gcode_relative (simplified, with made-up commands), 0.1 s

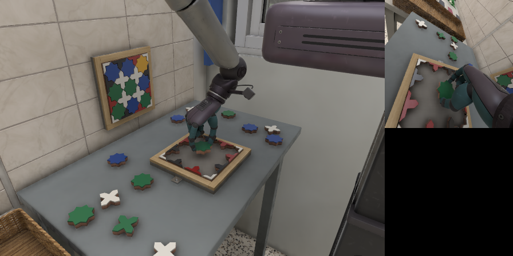R 351 5 56, 0 0 -100, 38 92 0, 27, tips 15 17 124, 15 73 125, 7 45 63, -10 43 56, -22 42 51. Base. Camera -7 540 449, 52 -71 -47, -81 -59 -1

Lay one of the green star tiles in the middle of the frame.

G91 G1 X-0.3 Y-0.1 Z-0.2 A0.1 B-0.2 C0.1 S12.0
